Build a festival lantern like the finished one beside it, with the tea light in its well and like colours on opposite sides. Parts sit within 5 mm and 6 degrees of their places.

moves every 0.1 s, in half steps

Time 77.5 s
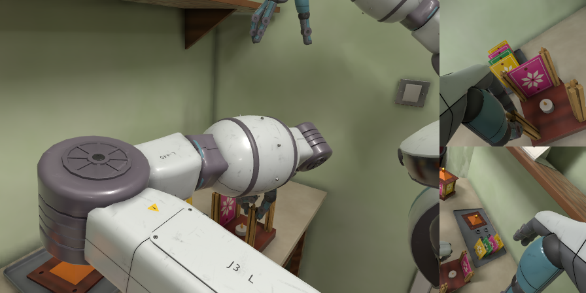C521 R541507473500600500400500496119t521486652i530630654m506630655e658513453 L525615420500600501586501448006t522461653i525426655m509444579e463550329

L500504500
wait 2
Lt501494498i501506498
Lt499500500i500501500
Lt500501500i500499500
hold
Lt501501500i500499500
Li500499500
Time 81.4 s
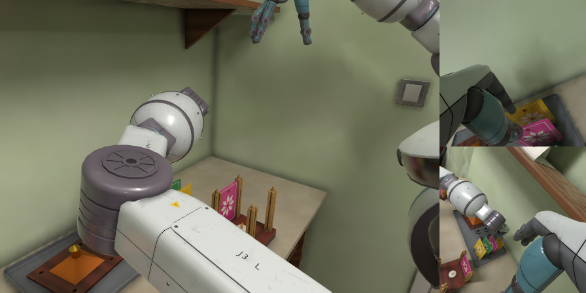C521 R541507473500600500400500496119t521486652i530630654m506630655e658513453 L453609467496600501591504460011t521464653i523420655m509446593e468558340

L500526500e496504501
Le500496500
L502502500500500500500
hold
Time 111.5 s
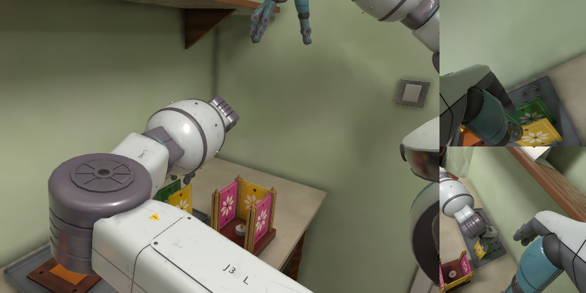C521 R541506473500600500400500496119t521486652i530630654m506630655e659512453 L473609454495600502592505460011t522464653i523420655m509446592e463557332

L502522500
L500504500500500500500
hold
hold
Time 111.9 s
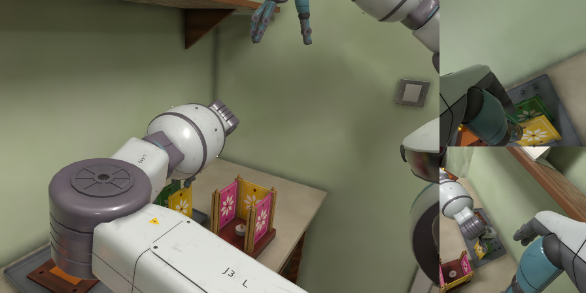C521 R542507473500600500400500496119t521486652i530630654m506630655e659512453 L473612454495600501592505460011t522464653i523420655m509446592e463559332

L500514498t499499500i500502500
L500528498498500498500t500496500i501505500
L500540498t500496500i501505500
L500538500t500496500i501505500
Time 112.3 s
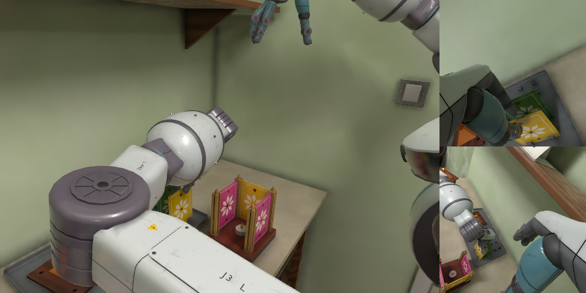C521 R541507473500600500400500496119t521486652i530630654m506630655e659512453 L473618453496600500592504460005t522460653i524425655m509446593e462562332

L500532500t500496500i501505500
L500520500t500496500i500505500
L500510500t500496500i500505500
Lt499496500i500505500
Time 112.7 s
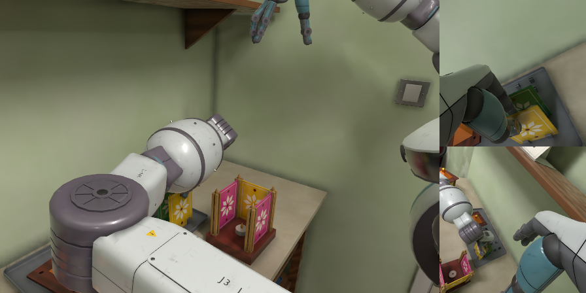C521 R542507473500600500400500496119t521486652i530630654m506630655e659512453 L473622453496600500592504460000t522456653i524431655m509446593e462565333

Lt500496500i501505500
Lt500496500
Lt500499500
Lt501495498i501506498m500500499
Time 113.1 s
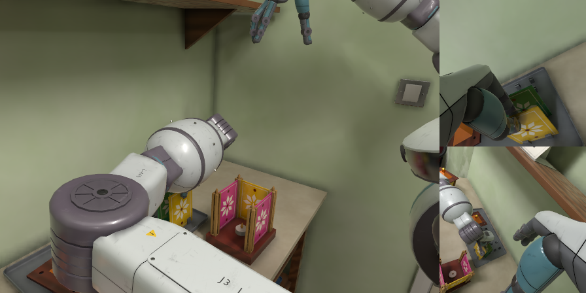C521 R542507473500600500400500496119t521486652i530630654m506630655e659512453 L473622453496600500592504460000t521454654i525433656m509446593e462565333

L500498500t501491497i502511496m500500496
L500476500t501487496i502513495e501482496
L502450502m500500496e506464499
L505420505t501487496m500500496e511454506
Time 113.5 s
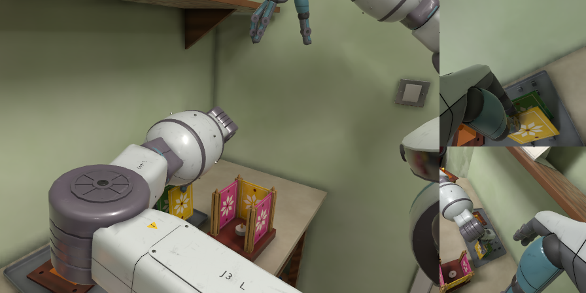C521 R541507473500600500400500496119t521486652i530630654m506630655e659512453 L473615454496600501592504460000t521452653i525435655m509446588e462561332

L511402512m500500496e516454509
L514392520m500500496e524448517
L519392525e532444524
L521404522t502488496m500500496e531450522
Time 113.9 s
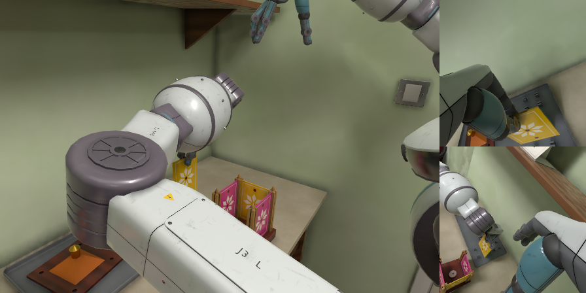C521 R542507473500600500400500496119t521486652i530630654m506630655e659512453 L477593458496600500592504460000t521452653i525435655m509446583e467551336

L520412516500502502500e525456513
L521436502500512502500e509468496
L522460487501524504500m500499498e491480475
L522476477501532504500
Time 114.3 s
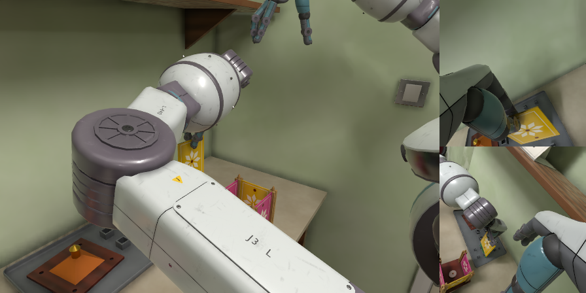C521 R542507473500600500400500496119t521486652i530630654m506630655e659512453 L481581458494600501586506450000t521452653i525435655m509445580e470544336

L525480472501536506500
L528484468499538506500
L530484467499538504500
L530484467499540504500e473500450
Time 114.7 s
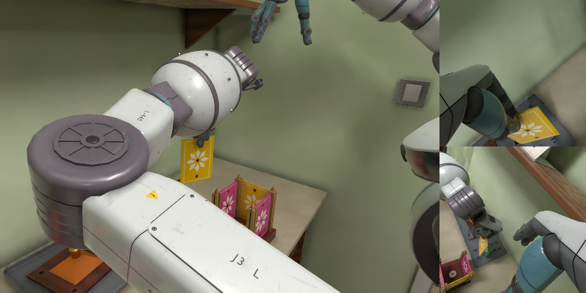C521 R542507473500600500400500496119t521486652i530630654m506630655e659512453 L487577451490599503569509428000t521452653i525435655m509445579e464544327

L528484466501540504500
L528484466501538504500
L528486466501538504500
L528488470499538504500
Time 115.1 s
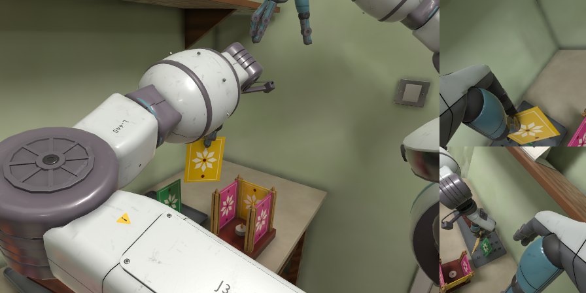C521 R541507473500600500400500496119t521486652i530630654m506630655e659512453 L493574444487599507546512412000t521452653i525435655m509445579e459544317

L528490470499538504500
L529490472499538504500e483512465
L531492471499538504500e485510468
L533492471499538504500e486512470
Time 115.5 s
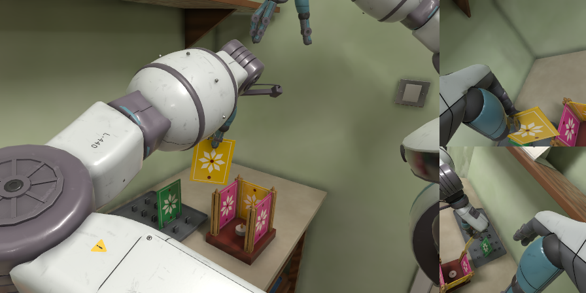C521 R541507473500600500400500496119t521486652i530630654m506630655e659512453 L499572438485598510519513403000t521452653i525435655m509445579e456547310

L539496470499538504500e486514472
L539498472501538504500
L537500474501538504500
L538504476499540504500
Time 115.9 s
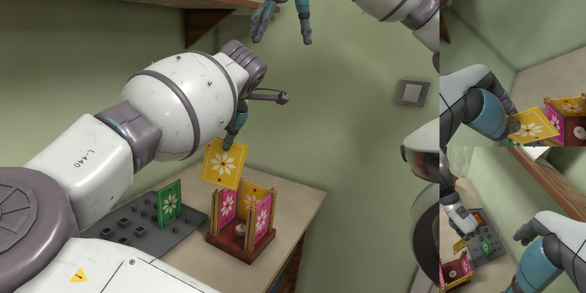C521 R542507473500600500400500496119t521486652i530630654m506630655e659512453 L507572432485598515491514401000t521452653i525435655m509445579e453550305

L538504476499540504500
L536504476499538504500
L532502479499536504500
L527504482498530502500e495516497
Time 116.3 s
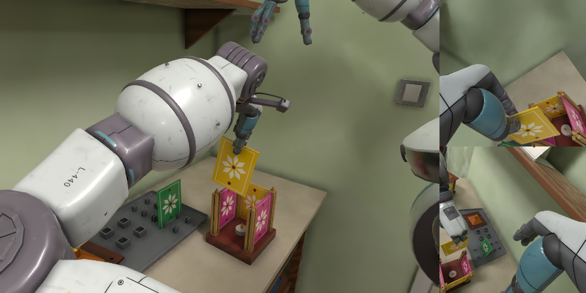C521 R542507473500600500400500496119t521486652i530630654m506630655e659512453 L515572428485597519464512407000t521452653i525435655m509445579e451555304

L520508488498524502500e498510498
L515514493
L509522494
L505514497
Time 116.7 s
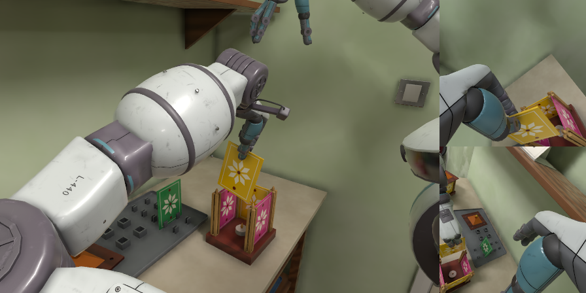C521 R542507473500600500400500496119t521486652i530630654m506630655e659512453 L518575426486597519457512410000t521452653i525435655m509445579e451557303

L502506498500500498500
L500500500
hold
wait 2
L500502500
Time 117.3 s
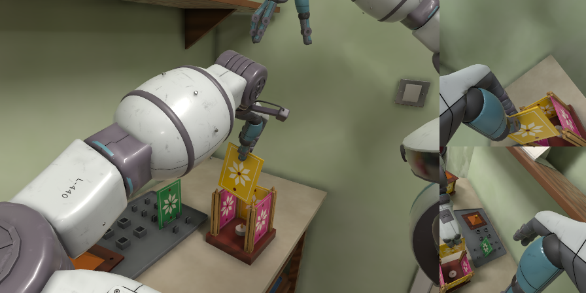C521 R542507473500600500400500496119t521486652i530630654m506630655e659512453 L518576426487597519457512410000t521452653i525435655m509445579e451558303

L500504502504500501500
L501508504
L500510502
L500512500
